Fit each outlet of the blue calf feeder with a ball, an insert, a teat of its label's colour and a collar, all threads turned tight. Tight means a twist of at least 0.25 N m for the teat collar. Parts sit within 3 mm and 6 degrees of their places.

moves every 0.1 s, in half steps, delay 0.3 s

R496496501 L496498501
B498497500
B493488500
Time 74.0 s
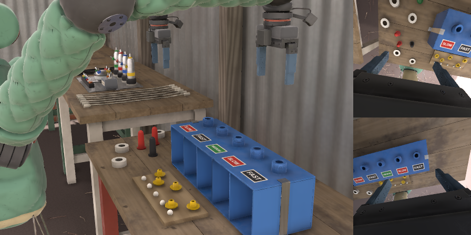C517 R561559506500600500536500407110e468504419 L487571632500600500536500407110e399537720

B487477500
B481466500
R498498488 B476456500
B471448500
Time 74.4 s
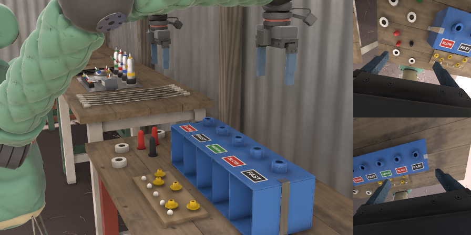C517 R560558502500600500536500407110e467504413 L486571628500600500536500407110e398537714

B469445500
B469444500
L499500506 B469445499
B472449499
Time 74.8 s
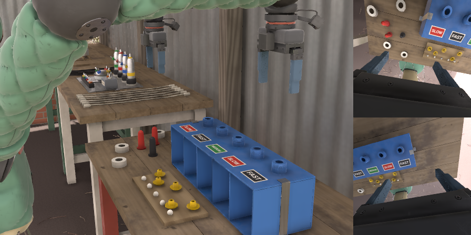C517 R557559477500600500536500407110e464504390 L482570603500600500536500407110e395537691

B476457499
B480465500
B486476500
B493487500
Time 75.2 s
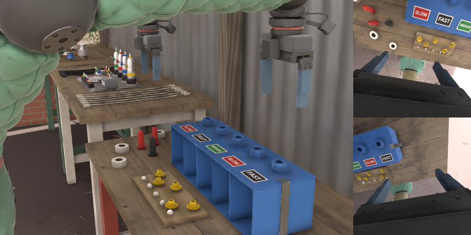C517 R554559452500600500536501407110e461504366 L479570578500600501536501407110e392537667

hold
hold
hold
hold
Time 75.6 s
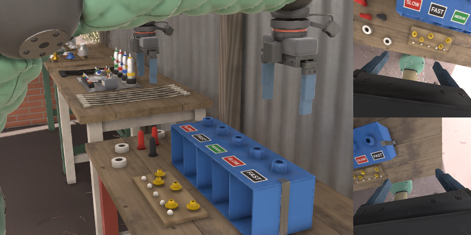C517 R553559446500600500536500407110e460504359 L478571571500600500536500407110e390537660

R495496494 L497506490
L499524486500500500460
L501552479500500500460
L503572469500500500460
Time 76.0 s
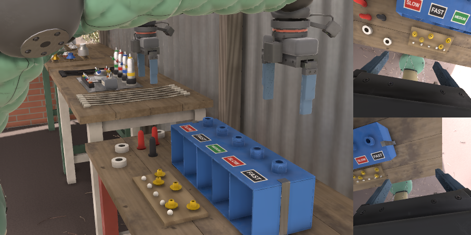C517 R553559445500600500536500407110e460504358 L478571571500600500536500407110e391537659

L504586458e542528492
L505592452e547528488
L502594452499500498460e548532486
R496496501 L502596452499500498460e551536484
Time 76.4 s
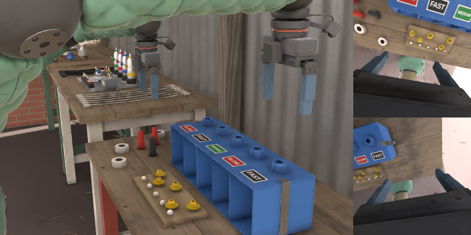C517 R553559446500600500536500407110e460504359 L480586564499600500536501407102e397541658

L503598453499500498470
L505596455
L503594453
L502594452e558540473
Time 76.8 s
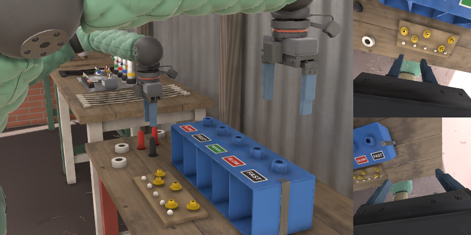C517 R553559446500600500536500407110e460504359 L481607554500600500536500407032e407548655

L503592453e555540473
L502592455e557544469
L502582462
L503564469
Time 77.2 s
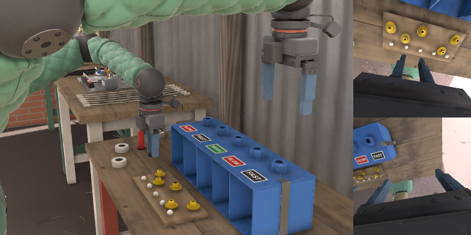C517 R553559446500600500536500407110e460504359 L482627544500600500536500407032e418555651

L501544479
L498524488
L497510497
hold
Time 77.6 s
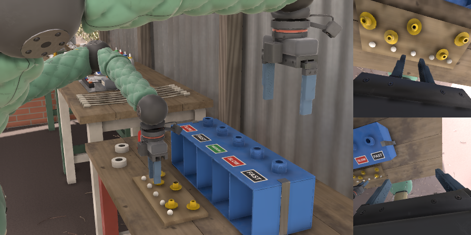C517 R553559446500600500536500407110e460504359 L483642537500600500536500407032e426563646

hold
hold
hold
hold
L497494500
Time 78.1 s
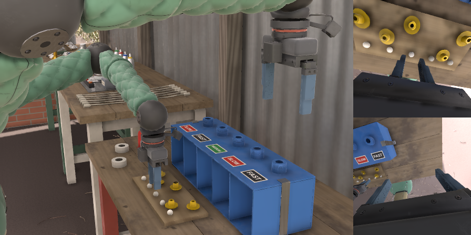C517 R553559446500600500536500407110e460504359 L483644536500600500536500407032e427564646

hold
hold
hold
L498508504500498500500
L498520507
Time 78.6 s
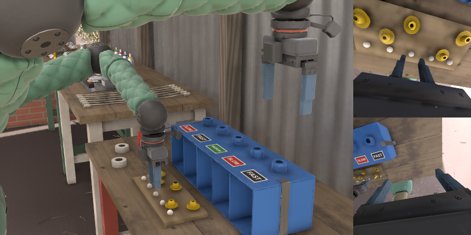C517 R553559446500600500536500407110e460504359 L483644536500600500536500407032e427564646

L498530507
L498534504
L498526501e509516495
L497518500
hold
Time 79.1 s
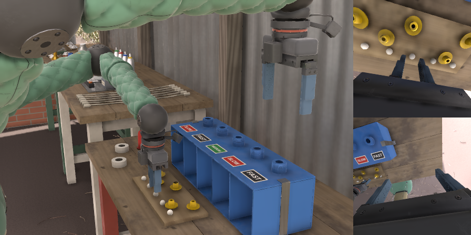C517 R553559446500600500536500407110e460504359 L483649537500600500537500407032e427567646

hold
L498496501
L498498501500500500476
hold
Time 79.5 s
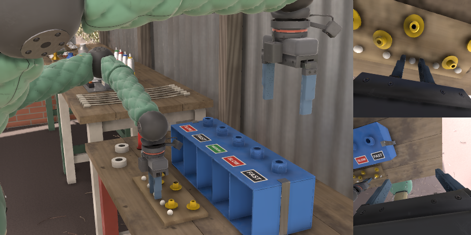C517 R553559446500600500536500407110e460504359 L483652537500600500537500407032e427568646

hold
hold
hold
hold
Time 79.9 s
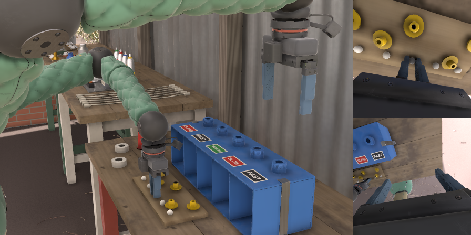C517 R553559446500600500536500407110e460504359 L483652537500600500537500407014e427568646

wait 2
L498484501
L502468499
L515450493
L530440486
L549428478e529468463
L563422472e536464455
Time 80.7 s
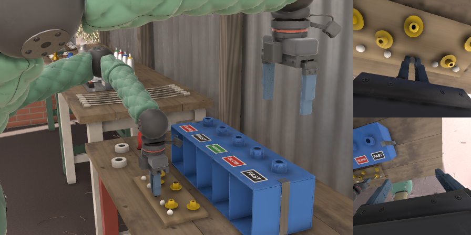C517 R553559446500600500536500407110e460504359 L484648537500600500537500407014e427565646

L567420471
L568418470
L568420470
L567422471e537472447
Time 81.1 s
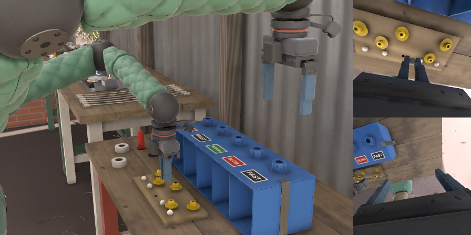C517 R553559446500600500536500407110e460504359 L495634532500600500537500407014e433557638

L568430470
L574438468
L583456463
L591470462
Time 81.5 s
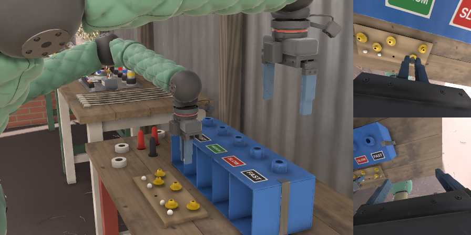C517 R553559446500600500536500407110e460504359 L510617525500600500537500407014e440551628

L595474459e557502412
L595474459
L597474457
L595476459
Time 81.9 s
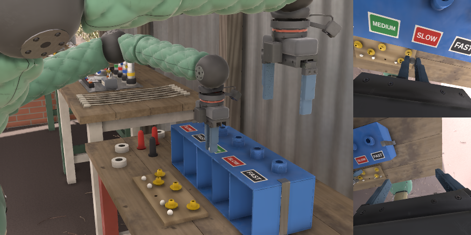C517 R553559446500600500536500407110e460504359 L529609517499600500537500407014e450549613

L592476461
L586478463e546514395
L573484469e538510402
L557490475
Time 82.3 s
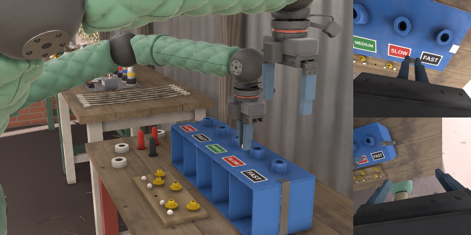C517 R553559446500600500536500407110e460504359 L550604508499600500537500407014e460550594

L533504486
L515512496
L504510502
hold
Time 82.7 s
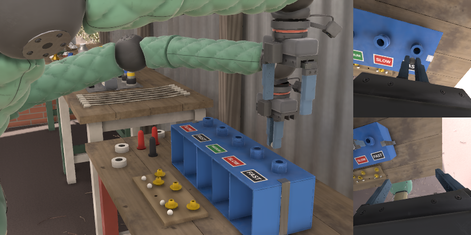C517 R553559446500600500536500407110e460504359 L564602502499600500537500407014e465551580

L497496500
hold
hold
hold
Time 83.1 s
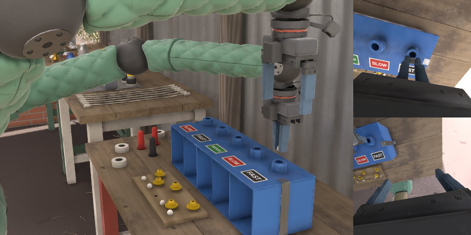C517 R553559446500600500536500407110e459504359 L566604502500600500537500407014e465552580

L496506501
L497518500
L497528500
L497530500
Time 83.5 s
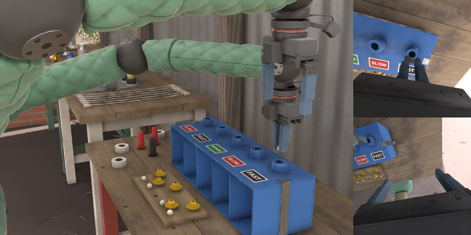C517 R553559446500600500536500407110e459504359 L566604501500600500537500407014e465552580

L496524501
L496512501500502500516
L496504501
hold
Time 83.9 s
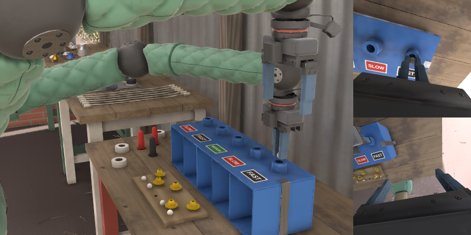C517 R553559446500600500536500407110e460504359 L566610501500600500537500407014e466556581

L498496501
hold
hold
hold
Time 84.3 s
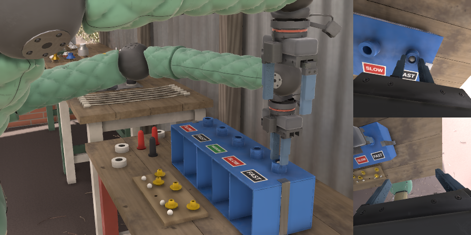C517 R553559446500600500536500407110e459504359 L566612501500600500536500407030e466557581

hold
L496496501
hold
L496496501
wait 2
L496484501500506500505
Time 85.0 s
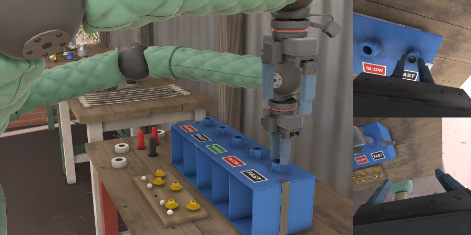C517 R553559446500600500536500407110e459504359 L566611501500600500536500407030e466557581

L491470502500516500500
L477460506500524500500e497488500
L458462511500528500500
L434480517500530500500
L417500521500532500500
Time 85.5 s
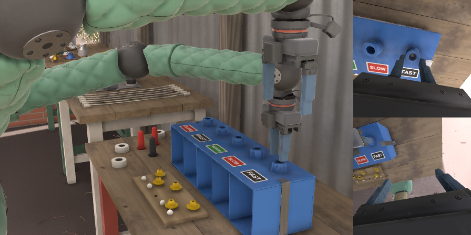C517 R553559446500600500536500407110e460504359 L564607501500600500527500404035e465554582

L405512526500532500500e474508570
L396516528500532500500e470506574
L395516526498530501500e470512571
L394516525498530501500e470516568
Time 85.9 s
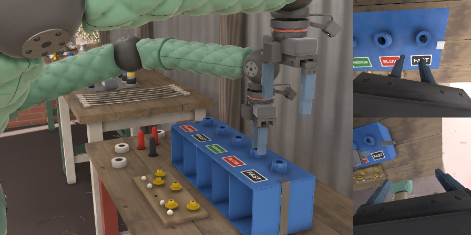C517 R553559446500600500536500407110e460504359 L548606505500600501504501400035e459552597

L392518526498532501500e469518566
L395520526501532502500
L399524525501532502500
L408532523500532503500
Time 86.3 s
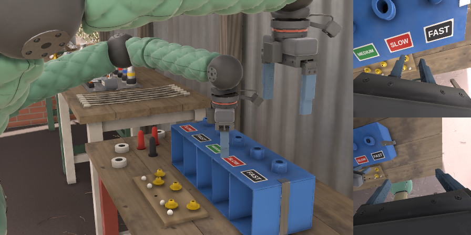C517 R553559446500600500536500407110e460504359 L526610511501600500482500402035e451552613

L427552518500530503500e485538538
L442576514500530500500e493546526
L449590513500532500500e496556524
L453588512498532501500e498558520
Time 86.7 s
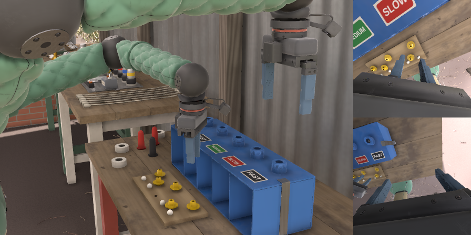C517 R553559446500600500536500407110e460504359 L508618515501600500460500409035e445557624

L459576510498530501500
L465562508500530500500
L477542506500530500500
L485526504500530500500
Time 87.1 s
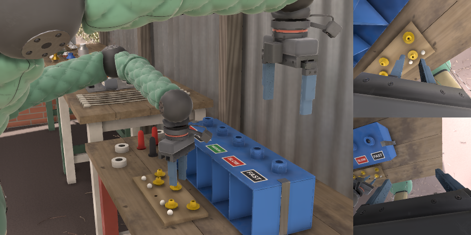C517 R553559446500600500536500407110e460504359 L498636518500600500440500420035e443567630

L494510502500518500500
hold
hold
L498496501500500500500
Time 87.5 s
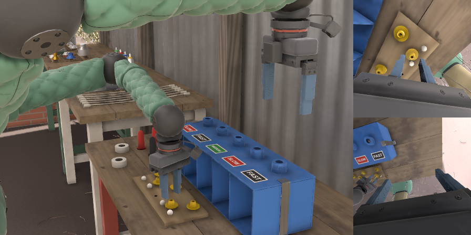C517 R553559446500600500536500407110e460504359 L495643518500600500426500433035e442571632

L498498501
L497506500
L496514501
L496520501
L497524500
L497520500
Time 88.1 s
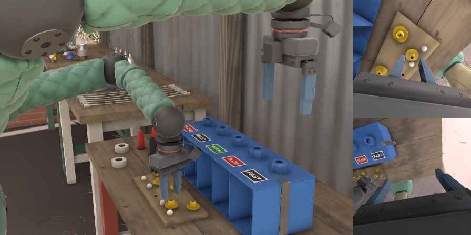C517 R553559446500600500536500407110e460504359 L495644518500600500425500433035e442572632

L498512501
hold
hold
L497496500500500500465
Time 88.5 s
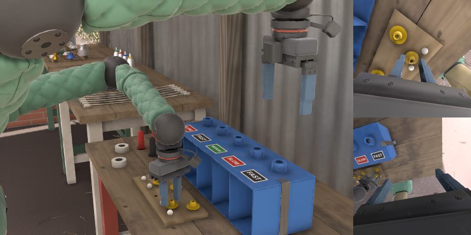C517 R553559446500600500536500407110e460504359 L495649518500600500425500433035e443575632

hold
L498498501
hold
hold
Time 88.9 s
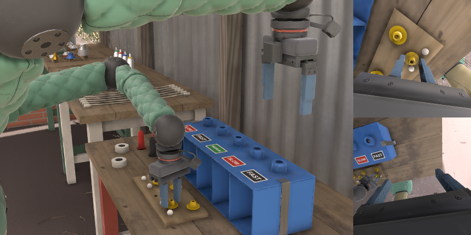C517 R553559446500600500536500407110e460504359 L495649518500600500425500433023e443575631

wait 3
L498484501500494500500e503494495
L500468500502488499500e502482496
L509446498502478499500e504474492
L519430495500472500500e507470484
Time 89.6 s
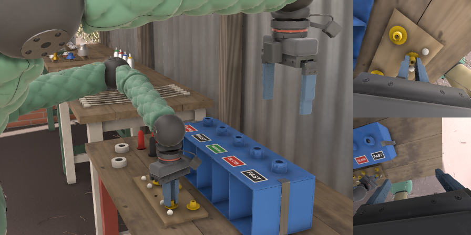C517 R553559446500600500536500407110e460504359 L495649518500600500426500432015e443574631

L534414491500470500500e509460480
L544406487500468500500e514458470
L551404487500468500500e516458466
L552406488500468500500e515460467
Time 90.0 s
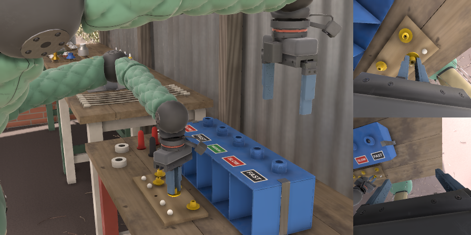C517 R553559446500600500536500407110e460504359 L499635517500600500440500420015e443566629

L555410489499468498500e518460459
L557424487499470498500
L570442482500468500500
L584464480502468499500
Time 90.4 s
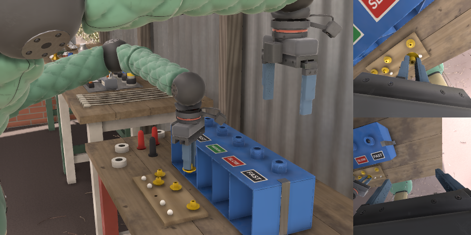C517 R553559446500600500536500407110e460504359 L511616514500600500461500408015e446556622

L596478476502468499500e543498426
L599482476500470497500e543502423
L601482475500470497500e544506418
L602482476500468497500e545508409
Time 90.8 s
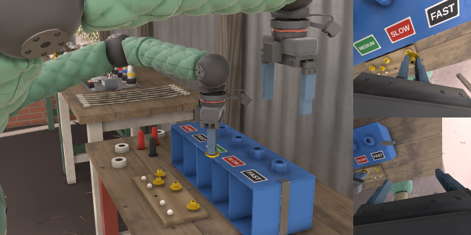C517 R553559446500600500536500407110e460504359 L529607510499600500483500401015e452552610

L602484476499468498500e545512404
L598488477499468498500e541514402
L582494480500468497500
L561500486502468496500
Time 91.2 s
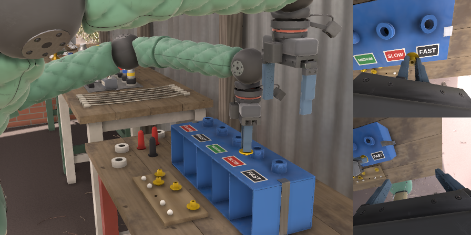C517 R553559446500600500536500407110e460504359 L550604505499600500506500400015e460551594

L538506492500468497500
L517512499500470500500
L504508502500482500500
hold
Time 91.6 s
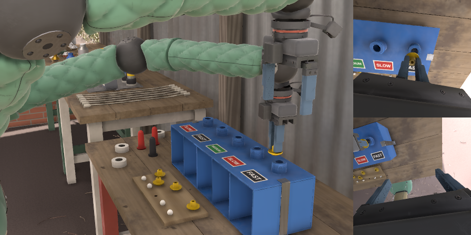C517 R553559446500600500536500407110e460504359 L565604501500600500529500404015e465553581

hold
L496504498
L497512500
L496514501
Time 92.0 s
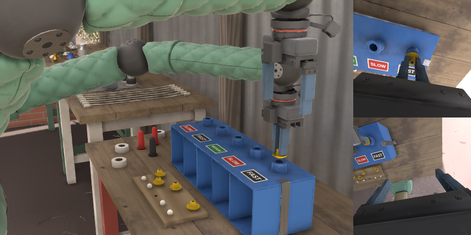C517 R553559446500600500536500407110e459504359 L566606501500600500537500407015e466553580

L497512503
L497510503
L497508500
L497502500
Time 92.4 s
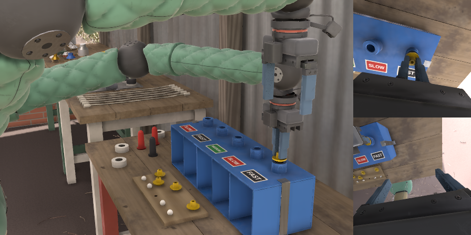C517 R553559446500600500536500407110e460504359 L566608501500600500537500407015e466555580

hold
hold
L497498503500500500516
hold
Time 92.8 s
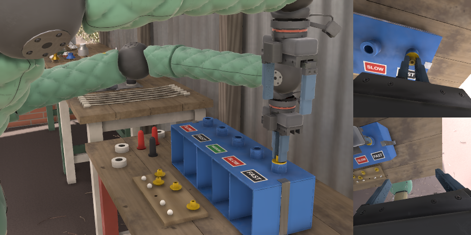C517 R553559446500600500536500407110e460504359 L566610501500600500537500407015e466556580

L496496501
L497496500
hold
hold
hold
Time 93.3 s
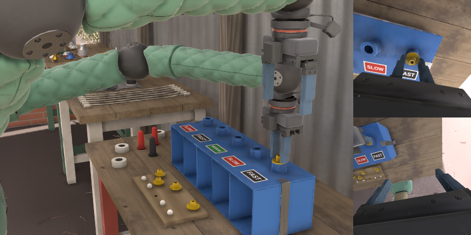C517 R553559446500600500536500407110e460504359 L566610501499600500537500407031e466556580

L497482503499500498515e505498483
L495466504
L487452513
L477450526
L464466550
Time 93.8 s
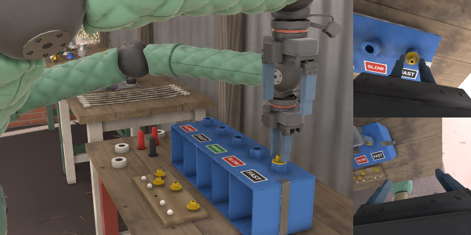C517 R553559446500600500536500407110e460504359 L566607501500600500537500407046e465554580

L452488570e477500567
L442504584e469502582
L434506590e462504590
L431506592e458506591
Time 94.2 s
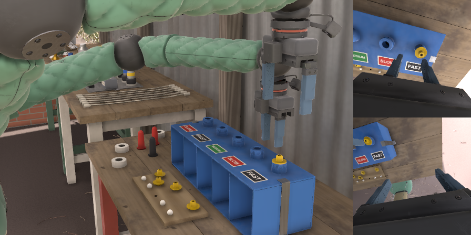C517 R553559446500600500536500407110e460504359 L559601510500600500537500407046e461550592

L432504591
L432506594
L434508593e450516582
L434508593e447510577
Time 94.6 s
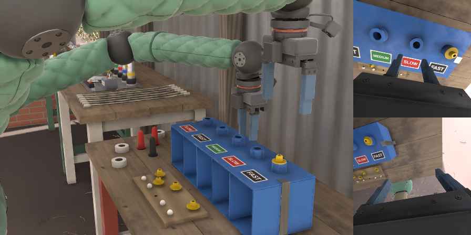C517 R553559446500600500536500407110e459504359 L545603529501600500537500407046e449549614

L432506594e441510576
L432506591
L432508594
L432508594e435520569
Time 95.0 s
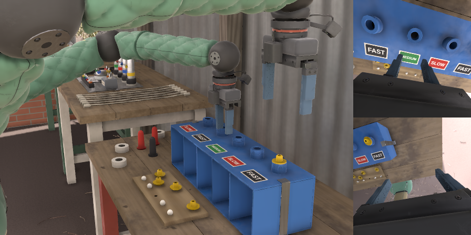C517 R553559446500600500536500407110e460504359 L532605549501600500536500407046e436550632

L432508594e429516565
L432506591e428516561
L431508592e427522559
L432508594e423522558
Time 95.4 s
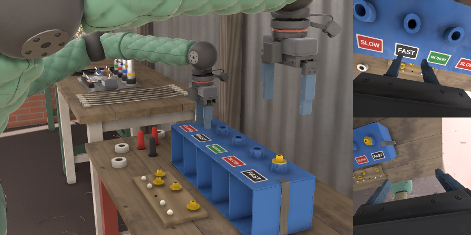C517 R553559446500600500536500407110e460504359 L518607568501600500537500407046e419552649

L432508594e419520553
L432508591
L432508594
L434508593
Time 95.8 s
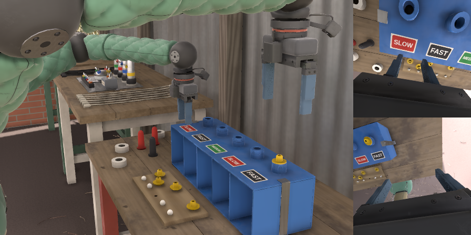C517 R553559446500600500536500407110e460504358 L504610587500600500536499407046e401556662

L434508590e418522536
L437514587e420522532
L441524579e431528526
L452548565e447536520
